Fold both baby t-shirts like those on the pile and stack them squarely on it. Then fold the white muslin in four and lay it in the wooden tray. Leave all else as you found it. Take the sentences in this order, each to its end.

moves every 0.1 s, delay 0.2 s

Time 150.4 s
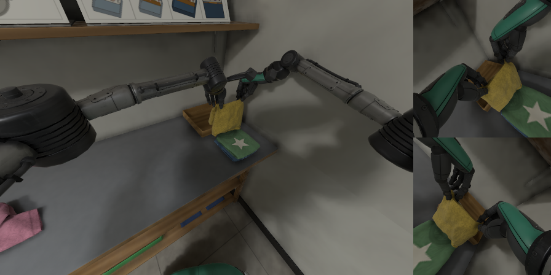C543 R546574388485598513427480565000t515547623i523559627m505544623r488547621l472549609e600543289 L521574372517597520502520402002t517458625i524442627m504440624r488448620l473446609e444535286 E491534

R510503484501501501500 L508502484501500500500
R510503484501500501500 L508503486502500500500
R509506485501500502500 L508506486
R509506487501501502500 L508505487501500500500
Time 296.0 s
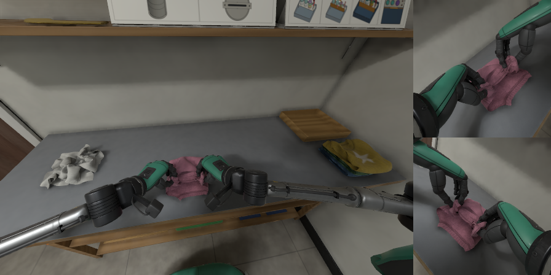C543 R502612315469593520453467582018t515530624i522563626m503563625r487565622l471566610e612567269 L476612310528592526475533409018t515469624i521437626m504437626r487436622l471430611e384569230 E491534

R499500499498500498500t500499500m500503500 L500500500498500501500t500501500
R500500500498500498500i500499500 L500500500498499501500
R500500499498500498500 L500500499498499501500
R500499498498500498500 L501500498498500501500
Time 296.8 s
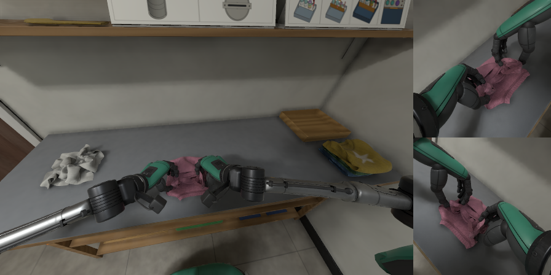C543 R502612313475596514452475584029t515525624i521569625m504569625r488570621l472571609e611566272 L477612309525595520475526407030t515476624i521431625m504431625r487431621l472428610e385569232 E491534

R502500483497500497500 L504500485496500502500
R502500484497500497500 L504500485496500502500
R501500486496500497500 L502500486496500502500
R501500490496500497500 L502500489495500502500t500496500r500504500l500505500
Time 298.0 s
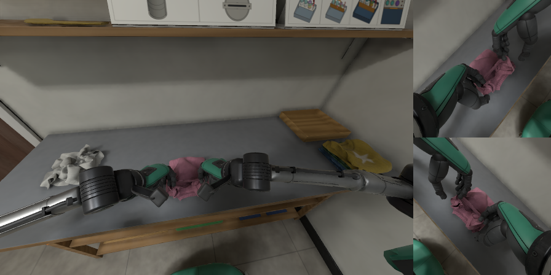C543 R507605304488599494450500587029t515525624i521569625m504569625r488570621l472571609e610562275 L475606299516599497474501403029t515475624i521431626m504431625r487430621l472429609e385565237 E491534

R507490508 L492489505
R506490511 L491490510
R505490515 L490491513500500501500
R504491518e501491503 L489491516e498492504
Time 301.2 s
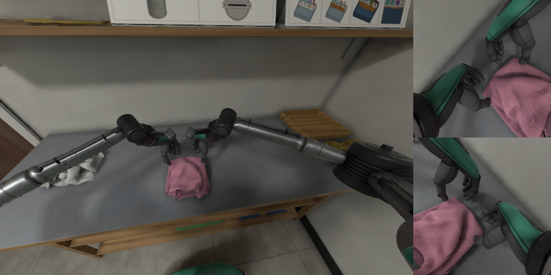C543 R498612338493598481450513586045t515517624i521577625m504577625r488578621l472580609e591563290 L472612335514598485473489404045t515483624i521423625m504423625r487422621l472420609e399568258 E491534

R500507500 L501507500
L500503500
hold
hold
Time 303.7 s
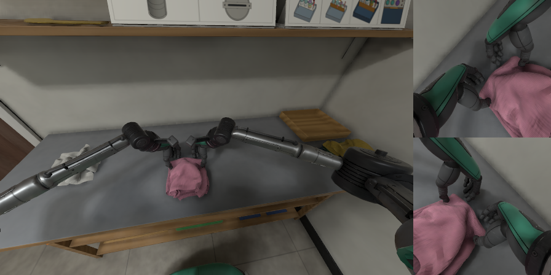C543 R498618338491598483450511586046t515516625i521577625m504577625r488578621l472580609e591566289 L473617335514598485473489404045t515483624i521423625m504423625r487422621l472420609e400570257 E491534

R500501500t500500499 L500502499500500500500
R500501500
Lm500498501
R500501500 Lt500500501
hold
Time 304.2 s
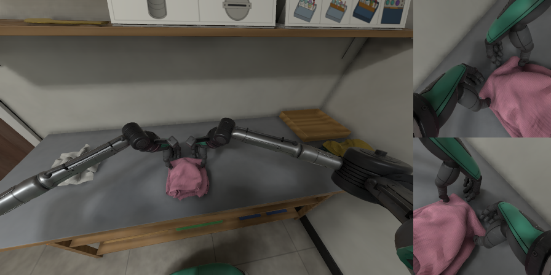C543 R498618338491598483450511586046t515516624i521577625m504577625r488578621l472580609e591566289 L473618335514598485473490404046t515483625i521423625m504423625r487422621l472420609e399570257 E491534

hold
Rt500505500i500495500m500496500r500495500l500494500 Lt500495500i500504500m500504500r500505500l500506500
R500501499 Lt500494499m500505500
R501501498i500495500m500496500r500495500l500494500 L500502498i500504500l500506500
Rt500504500i500495500m500496500r500495500l500495500 L500501498t500495499i500504500m500505500r500505500l500506500
R501500499t500504500i500495500m500496500r500495500l500495500 L499501498t500497500i500504500m500504500r500505500l500506500
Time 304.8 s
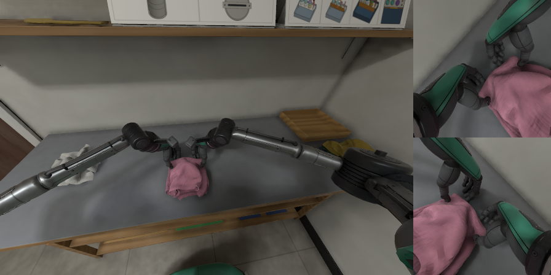C543 R498618338492598483450511586038t515520624i521572625m504573625r488572621l472573609e592566288 L473618335514598485473489404036t515478624i521427625m504427625r487427621l472427609e399570257 E491534

R501501499t500504500i500495500m500496500r500495500l500495500 L499501498m500504500l501505500
R501501499t500504500i500495500m500496500r500495500l500495500 Lt500497500i500504500m500504500r500505500l501505500
Rt500505500i500495500m500496500r500495500l500495500 L500500499t500497500m500504500r500505500l500505500
R500501498t500505500i500495500m500496500r500495500l500495500 L500501498t500496500i500504500m500504500l500505500
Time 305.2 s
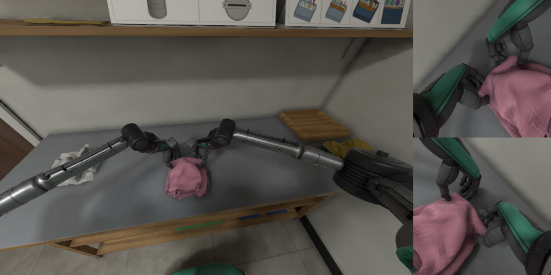C543 R498619337492598483450511586031t515522624i521566625m504569625r488567621l472568609e592566288 L473618334514598485473489404030t515476624i521431625m504432625r487432621l473433609e399570257 E491534

R500501498t500506500i500495500m500496501r500495500l501495500 Li500504500m500504500r500505500l500505500
R501501498t500506500i500495500m500496501r500495500l501495500 L500501499t500496500m500504500r500505500l500505500
Rt500506500i500494500m500495500r500495500l500495500 L500501498t500496500i500504500m500504500r500505500l500505500
R500501499t500507500i500494500m500494500r500495500l500495500 L499501498t500496500i500504500m500504500r500505500l500505500
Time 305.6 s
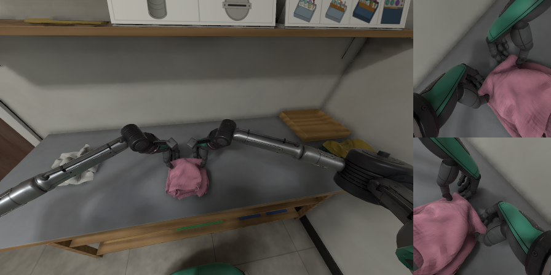C543 R499619337492598483450511586022t515525625i521561626m504564626r488561622l473562609e593566288 L473618333514598485473489404022t515473624i521435625m504437625r487438621l472439609e399570256 E491534

R500501499t500508499i500493499m500494499r500495500l500495500 Lt500495500i500504500m500504500r500505500l500505500
R501501498t500509499i500492499m500495500r500495500l500495500 L500501499t500495500i500505500m500504500r500505500l500505500
Rt500504499i500492499m500494500r500495500l500495500 L500501498t500495500i500505500m500505500r500505500l500505500
Ri500493499m500495500r500495500l500495500 Lt500494500i500506500m500505500r500505500l500505500
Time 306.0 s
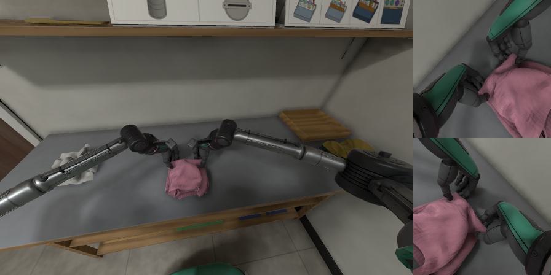C543 R499618336492598483450511586013t515529625i521556626m504557625r488555622l472556609e593566288 L472618333514598485473489404016t515470625i521438626m504440625r487445622l472445609e398570256 E491534

Ri500492498m500494499r500495500l500495500 Lt500493500i500506500m500505500r500505500l501505500
Ri499492498m500494499r500495500 L500502500t500495499i500507499m500506499r500505500
Ri499496499m500494500 Lt500497499i500508499m500507499r500504500
Ri499498499m500494499 Li500509499m500507499
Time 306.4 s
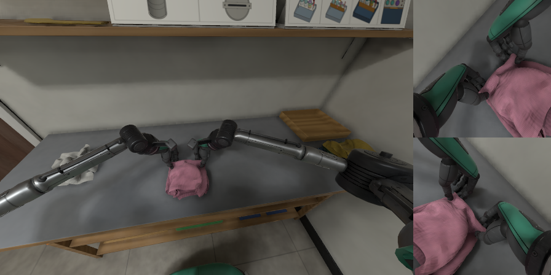C543 R499618336491598483450511586009t515528625i522552626m504552626r487549622l472550609e593566288 L472618332514598485473489404010t515468626i521442627m504444626r487450622l473451609e398570256 E491534

R501502499t501518495i499490496m501496497 Lm500507499
Rt503532488i498482492m501493495 Li500504499m500507499
Rt505542481i497479490m501491494 Lt501481495i499511496m500506497
Ri497480490 L499502499t503467488i498518493m501509495
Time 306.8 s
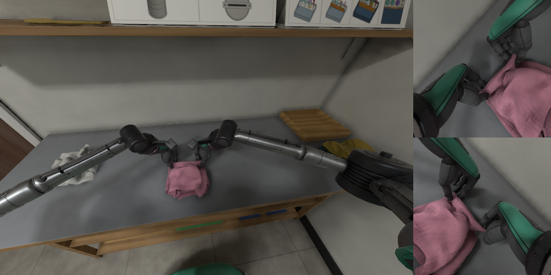C543 R499618336491598483450511586005t515530625i521549625m504550625r488547622l472549609e593566287 L472618333514598485473489404008t516470625i522446627m504448627r487453622l473452609e398570256 E491534

Lt504458480i497523489m501511493
Rt505540481i496478489m503488494 Lt504459480m501512493
Lt504459480i495523489m501513493
Li496524489
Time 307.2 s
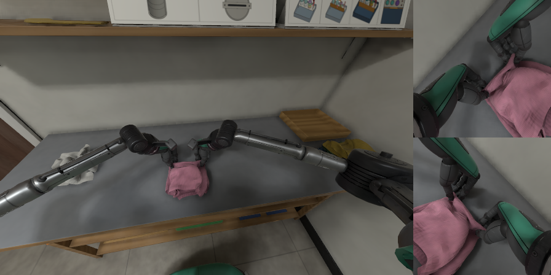C543 R499618336491598483450511586003t515533624i522551626m502551626r488547622l472549609e593566288 L472618332514598485473489404004t516467625i522447626m501449626r487453622l473452609e398570256 E491534

Lt504459480
Lm504513494
Rm503487493
R501500500501500500500 L499501500500500500500i497525488
R501499500 L499499500
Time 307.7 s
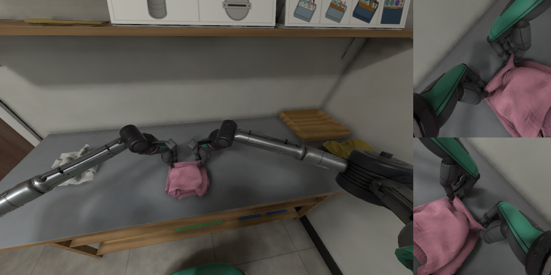C543 R499618336491598483450511586003t515533624i522551626m502551626r488547622l472549609e593566288 L472618332514598485473489404004t516466625i522447626m502449627r487453622l473452609e398570256 E491534

R501496500t505540481 L499497499501500500500
R501493500501500500500 L499494499
R501489499 L499490499502500500500
R501486499502499501500 L499486499
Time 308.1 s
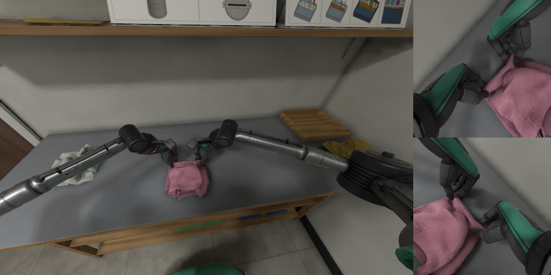C543 R499617336491598484450509586003t515533625i522551626m501551626r488547622l472549609e594565287 L472616332514598486473490404004t516466625i521447626m502449627r487453622l473452609e397569255 E491534

R501484498502499501500m504486493 L499484498502500500500
R501483498502500501500 L499483498502500499500
R501481498502500501500 L499481498503500499500
R501480497502500501500 L499480497503500499500
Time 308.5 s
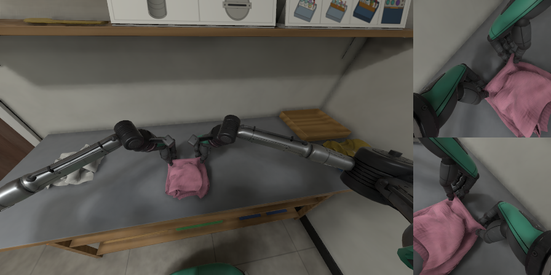C543 R499610335490599487450506586003t515533625i522551626m502551627r488547622l472549609e595564287 L472610331515598489472493404004t516466625i521447626m502449627r487453622l473452609e396568254 E491534

R502477496503500502500 L499478495503500499500m503514492
R502475495503500502500 L500475494503500499500
R502473494503500502500 L500473494503501500500
R502473494503500502500i496476488 L500473493503501500500t505459480m504513493
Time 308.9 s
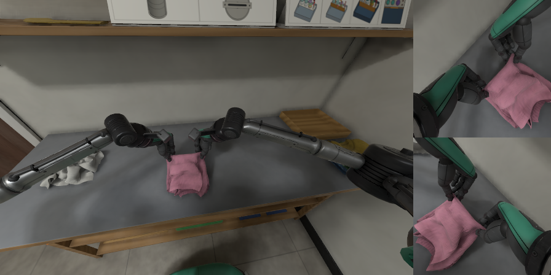C543 R500601334487599491450501587003t515533625i522551626m502551627r488547622l472549609e598561287 L472601330517598493472498404003t515466625i521447626m501449627r487453622l473452609e394565253 E491534

R502474495503499501500e506488500 L500473494503501499500
R502475496503499501500 L499475495503500499500
R502477496502500501500 L499476497503500499500
R502478497502500501500 L499478497503501499500
